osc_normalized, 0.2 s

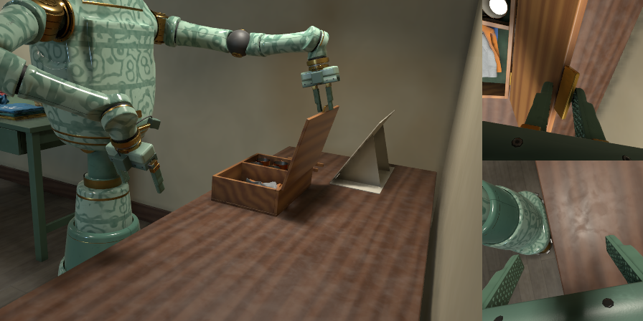R 365 -236 157, -2 44 -90, 100 -1 -3, 101. L 675 279 330, 28 -1 -96, 96 1 28, 25. Base. Camera 1009 -1023 516, -41 87 -28, 89 44 7

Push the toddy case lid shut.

[0.000, 0.000, 0.000, 0.000, 0.000, 0.000, -0.84, -0.011, 0.000, 0.008, -0.005, -0.012, 0.000, 0.54, 0.000, 0.000, 0.000]
